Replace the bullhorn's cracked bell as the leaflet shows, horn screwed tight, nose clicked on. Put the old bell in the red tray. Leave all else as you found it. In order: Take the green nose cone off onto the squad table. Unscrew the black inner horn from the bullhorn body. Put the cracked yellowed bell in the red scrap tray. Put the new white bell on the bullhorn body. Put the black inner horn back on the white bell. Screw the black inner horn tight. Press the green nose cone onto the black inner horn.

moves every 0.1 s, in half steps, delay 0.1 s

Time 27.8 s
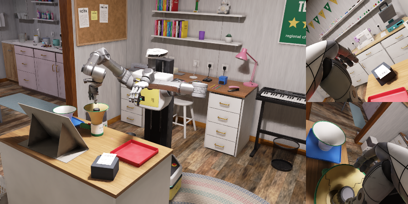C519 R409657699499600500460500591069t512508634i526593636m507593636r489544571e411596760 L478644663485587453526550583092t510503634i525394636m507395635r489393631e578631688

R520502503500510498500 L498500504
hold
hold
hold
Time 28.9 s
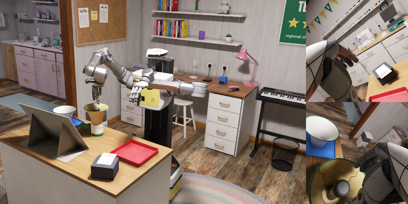C519 R412657699500600500465500594069t512508634i526593636m507593636r489544571e415595759 L478644663485587452525550583092t510503634i525394636m507395635r489393631e578630688

R500502502500510500500t501504501i500499500m500497500
R498504502500520500500t501506501i500496500m500495500e508510490
R498506504500530500500t501505500i500492500m500495500e517506489
R500504504500540500500t501503500i500496500m500495500e517508489
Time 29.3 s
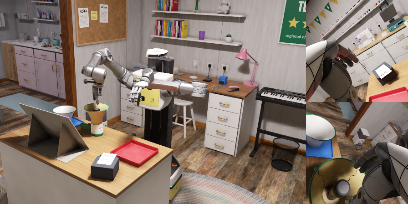C519 R412657699500600500474500597062t512512634i526591636m507590636r489544571e415596758 L478644663485587452525550583092t510503634i525394636m507395635r489393631e578630688

R500506506498552500500t501503500i500496500m500495500
R500508506498558500500t501504500i500496500
R498508506498562498500
R496506502500562498500t500506499i500496499m500496499r500500499
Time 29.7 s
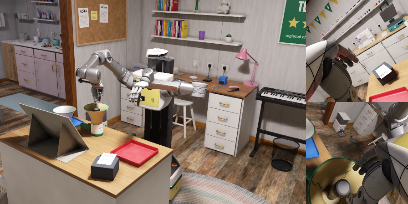C519 R412659700500600499517501598051t513517634i526584636m507584636r489544571e413598757 L478644663485587452525550583092t510503634i525394636m507395635r489393631e578630688

R496504502500562498500t500501500i500500499m500499500r501500500e452530502
R498506502500562498500i500501500e438532509
R498506504500562498500e429532519
R498508506500562498500m500501500e429530525
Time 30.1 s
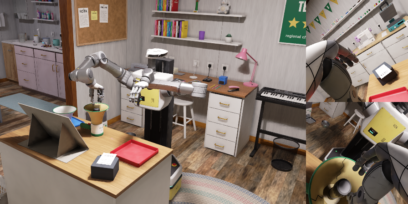C519 R412659699500600500558500581049t513518634i526584635m507583636r490544571e402602760 L478644663485587452525550583092t510503634i525394636m507395635r489393631e578630688

R498508506500564498500r499500500e428530531
R498506504498564498500e428526537
R498504504498564498500
R500504504498562498500
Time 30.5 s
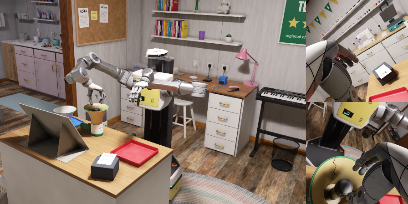C519 R412661699500600500585500552049t513518634i526584636m507584636r489544571e391606766 L478644663485587452526550583092t510503634i525394636m507395635r489393631e578630688

R500506504498562498500e458496546
R500506504498562500500e454502548
R500506504498556500500
R500506502498548498500
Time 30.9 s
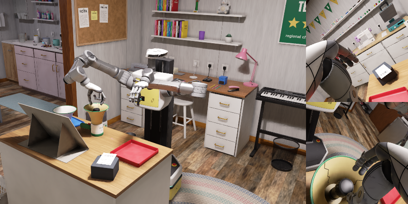C519 R411662700499600500600501506049t513518634i526584636m507584636r489544571e380604779 L478644663485587452526550583092t510503634i525394636m507395635r489393631e578630688

R500514502498538498500
R500524502498528500500
R500540502498516500500
R502550504498508500500
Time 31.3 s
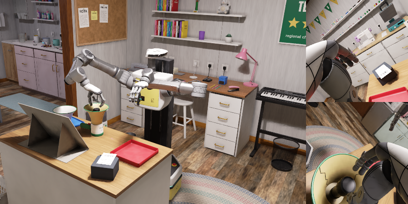C519 R411665699500600500599500485049t513518634i526584636m507584636r489544571e377603783 L478644663485587452526550583092t510503634i525394636m507395635r489393631e578630688

R502548502
R500534502
R502518502
hold
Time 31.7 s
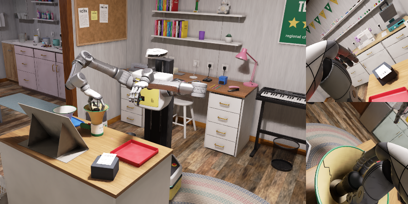C519 R412674699500600500599500483049t513518634i526584636m507584636r489544571e375607783 L478644663485587452526550583092t510503634i525394636m507395635r489393631e578630688

R500502504
hold
R500502502t500502500i500498500m500498500
Rt501505500i500494500m500494500
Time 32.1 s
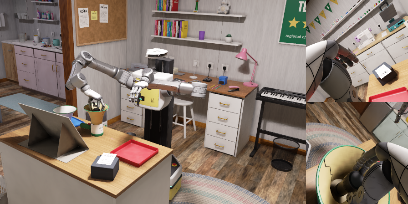C519 R411674700500600499599500483049t513518634i526584636m507584636r489544571e374607784 L478644663485587452526550583092t510503634i525394636m507395635r489393631e578630688

Rt501508500i500491500m500491500
R500504502t502510500i500490500m500490500
Rt500502500i500498500m500495500
R500506502t500507498i499496498m500497498
R500508502t502523493i498488496m500490495r500500497
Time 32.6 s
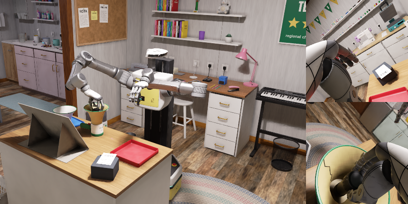C519 R412674699500600499599500483037t514523635i526576636m507576636r489544571e375607783 L478644663485587452525550583092t510503634i525394636m507395635r489393631e578630688

R500512502t504537487i498481495m500483493
R500516502500498500500t504540485i498480494m499482493r500500497
R500518504500482500500t504539485i497479494m499482493r500500497
R500518504502460500500t504539485r500500497e518518459
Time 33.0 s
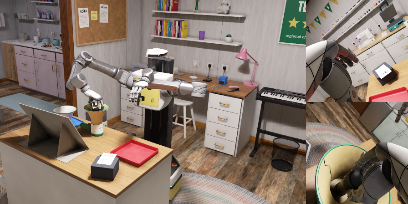C519 R412675699500600499599500484034t514525634i526576635m506575634r489544568e375608782 L478644663485587452525550583092t510503634i525394636m507395635r489393631e578630688

R500520502502432500500t504539485r500501497e533528433
R500520502502408502500t504539485r500501497
R500518502500392502500t504539485m500482493r500501497
R500520502502384502500t504538485r500501497
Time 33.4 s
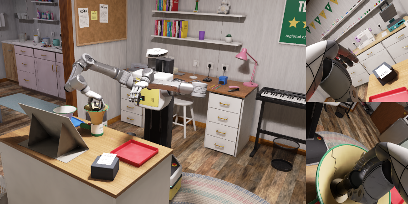C519 R412675699501600499596500527034t515526633i526576635m506575634r489545564e380611773 L478644663485587452525550583092t510503634i525394636m507395635r489393631e578630688

R500520502502384502500t504538485
R498520502502384502500t504538485r500501498e577512436
R498520502502384502500t504538485
R498518502500382504500t504538486r500501499
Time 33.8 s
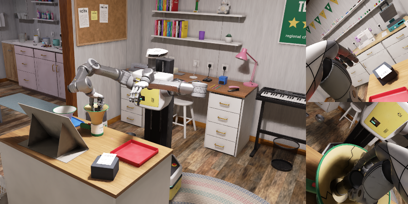C519 R412675699502600499547500588034t515525633i526576635m507575634r489546561e393616758 L478644663485587452525550583092t510503634i525394636m507395635r489393631e577630688

R498518502500382504500t504539486
R498520502500384502500t504539485
R496520500500384502500t504539485e523454513
R496520500500382502500t504539485e511448527
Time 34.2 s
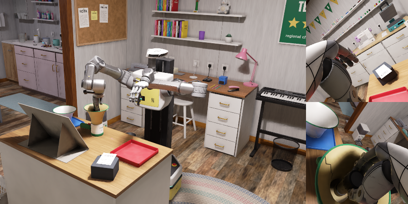C519 R412675700501600500457501590034t514525633i526576635m507575634r489547560e403606757 L478644663485587452525550583092t510503634i525394636m507395635r489393631e577630688

R496520500500382502500t504539485e496452536
R496520500500384500500t504539485e478458545
R496520500500384500500t504539485
R498520500500384500500t504539485
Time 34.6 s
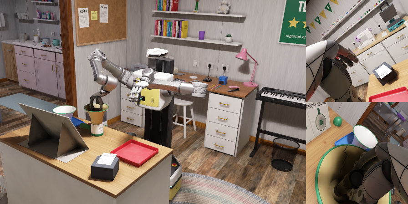C519 R412675700500600500408500538034t514525633i526576635m506575634r489547560e402598764 L478644663485587452525550583092t510503634i525394636m507395635r489393631e577631688

R498520500500382500500t504539485
R498520498500382500500t504539485e427496573
R498520500500382500500t504539485e420510576
R500520500500382500500t504539485e414528578
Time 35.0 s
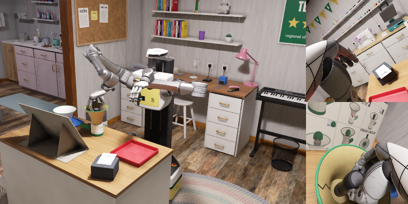C519 R412674700500600500409500458034t514525633i526575635m506574634r489547560e390594778 L478644663485587452526550583092t510503634i525394636m507395635r489393631e577631688

R500520502500386498500t504539485e412546574
R500520502500394498500t504539485e421556562
R500520500500418498500t504539485
R500520500498442498500t504539485
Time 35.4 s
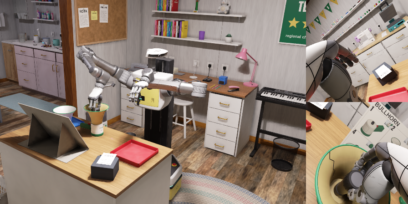C519 R411674700499600500474500403034t514525633i526575635m507574634r489547560e371603795 L478644663485587452526550583092t510503634i525394636m507395635r489393631e578631688

R500520500500468498500t504539485
Rt504539485
R502520500500498500500t504539485
Rt504540485
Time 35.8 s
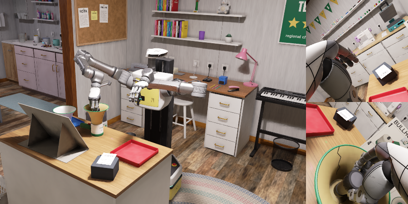C519 R411674700500600500493500400034t514524633i526575635m507574634r489547560e368606797 L478644663485587452525550583092t510503634i525394636m507395635r489393631e577631688

Rt504540485
R500518502t503531490i498485496m499487495
R500514502t501511498i499495499m500495499
R502508502t500499500i500501500m501500500
R502504502m500501500
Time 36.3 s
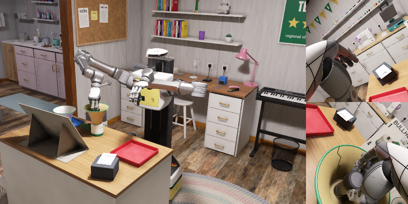C519 R411674700499600499493499400035t514524633i526575635m506574634r489547560e368606797 L478644663485587452525550583092t510503634i525394636m507395635r489393631e577631688

R502498502500502500500i500501500m500501500
R502496502500518500500t500501500i500501500m500501500
R502498502500538500500t500499500i500503500m500503500
R504500502500568500500t499495500i500506500m500507500r500499503e550452464
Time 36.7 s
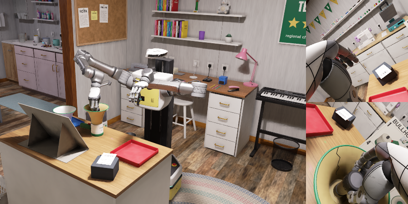C519 R411674699500600500488500401039t514521634i526577635m507576634r489547560e369605797 L478644663485587452526550583092t510503634i525394636m507395635r489393631e578630688

R504500502500592500500t499495500m500506501r500497506
R502500502500606502500t500497500m500504501r500497507
R502500500502614504500t500500501r500498507e592460416
R502500500502616504500t500501500m500501500
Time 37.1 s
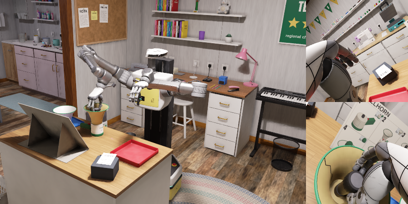C519 R412674700501600500435501424050t513517634i526583635m507582635r489544566e380596788 L478644663485587452525550583092t510503634i525394636m507395635r489393631e578630688

R502500502502616502500t500501500r500500503
R500502504502616502500t500501500e578510420
R500502504502616502500
R502500502502616502500i500501500
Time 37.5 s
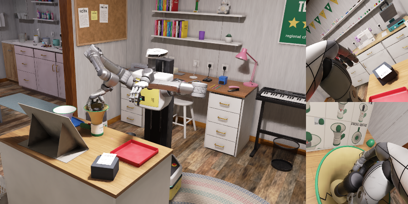C519 R411674700501600500400501507049t513518634i526583635m507583635r489543571e400595768 L478644663485587452525550583092t510503634i525394636m507395635r489393631e577630688

R502502502502616502500
R500504502502618500500
R500504504502616500500e510558456
R500502504500616500500
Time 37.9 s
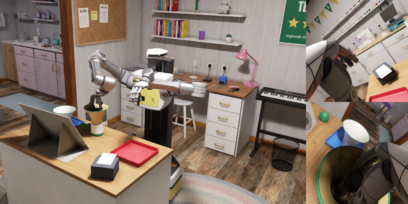C519 R412674699500600500438500579049t513518634i526584635m507583635r489543571e404605757 L478644663485587452525550583092t510503634i525394636m507395635r489393631e577630688

R500502504500616500500
R498502504500616498500e470546493
R496504504500614498500
R498502504500616498500
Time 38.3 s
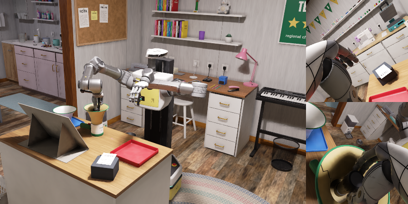C519 R412674699499600500516500599049t513518634i526584635m507583635r489543571e398613756 L478644663485587452526550583092t510503634i525394636m507395635r489393631e578630688

R500500504500616498500
R498500504498616498500e431490559
R498500504498616496500
R500498504498612496500
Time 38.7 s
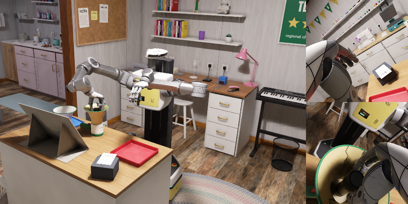C519 R412674699498600500577501563049t513518634i526584635m507583635r489543571e388613764 L478644663485587452526550583092t510503634i525394636m507395635r489393631e578630688

R500500504498606496500e448468582
R500500502498584498500
R500498502498558498500e472486549
R500498502496530498500
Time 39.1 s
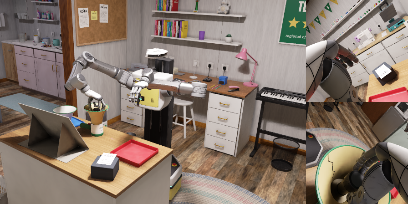C519 R411674700499600501600501496049t513518634i526584635m507583635r489543571e378606779 L478644663485587452526550583092t510503634i525394636m507395635r489393631e578630688

hold
R502502502498502498500
hold
Rt500502500i500499500m500498500
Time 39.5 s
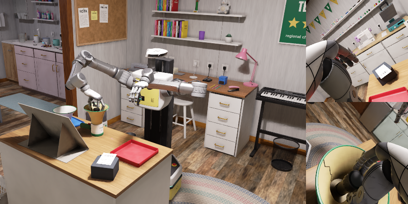C519 R412674700500600500599500483049t513518634i526584635m507583635r489543571e375606783 L478644663485587452526550583092t510503634i525394636m507395635r489393631e578630688

Rt501505500i500495500m500495500
R502504502t501508500i500492500m500492500
Rt502510500i500490500m500490500
R502504502t500502500i500491500m500495500
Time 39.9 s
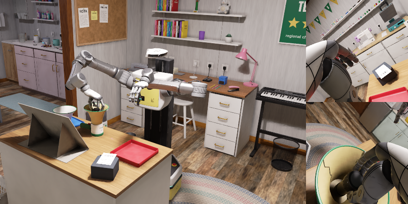C519 R412674700500600499599500483038t514523634i526577635m507577635r489543571e375606783 L478644663485587452526550583092t510503634i525394636m507395635r489393631e578630688

R500504502t500507499i499498500m500498499
R500508502t502523494i498492498m500491496r500501498
R500512502t504538486i498485495m499484493r500500497
R500518502500496500500t504540484i498482494m499482492r500500497
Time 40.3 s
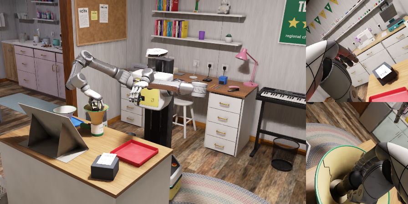C519 R412674699500600499599500483036t514524634i526576636m507575635r489544570e375606783 L478644663485587452525550583092t510503634i525394636m507395635r489393631e578630688

R500518502500482500500t504539485m500482493r500500497
R502518502502462502500t504538486m500483494r500500497
R502520502502432502500t504538486r500501497
R500518502502408500500t504539485r500501497
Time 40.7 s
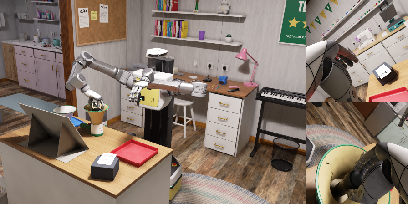C519 R412675699500600499600500501034t514525634i526575635m506575634r489544566e377610777 L478644663485587452525550583092t510503634i525394636m507395635r489393631e578630688

R500518502502392500500t504539485r500501497
R500520502502386502500t504538485r500501497e574534409
R502518502500384502500t504538485m500482493e578524420
R502518502502382502500t504538485r500501498e577514436
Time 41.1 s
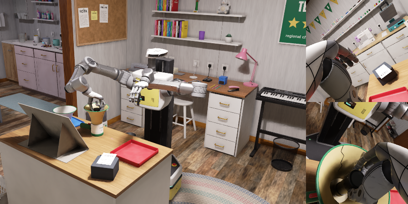C519 R412675699501600499578500562034t515526633i526576635m506575634r489545562e386615764 L478644663485587452525550583092t510503634i525394636m507395635r489393631e578630688

R500518502502382502500t504538485r500501499e570502451
R500518502502384504500t504538486e562486469
R500518502500384504500t504538486e549472486
R498518502500382502500t504538486e534462500
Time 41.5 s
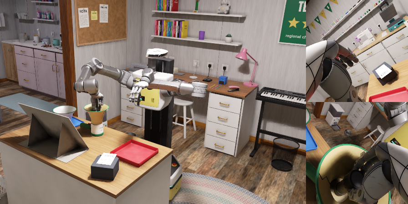C519 R412674700501600500497500600034t515525633i526576635m506575634r489546560e401611755 L478644663485587452525550583092t510503634i525394636m507395635r489393631e577630688

R498518502500382502500t504538486e521456513
R498518500500384502500t504538486e509452524
R498518500500384502500t504538486
R498518500500382502500t504538486
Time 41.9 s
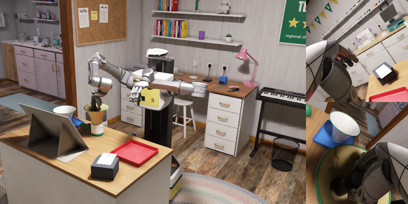C519 R412674700501600500424500565034t515526633i526576635m506575634r489546560e403600761 L478644663485587452525550583092t510503634i525394636m507395635r489393631e577630688

R498518500500382500500t504538486
R498520500500384500500t504538486
R498520500500382500500t504538486e441482567
R498520500500382500500t504538486e431494573
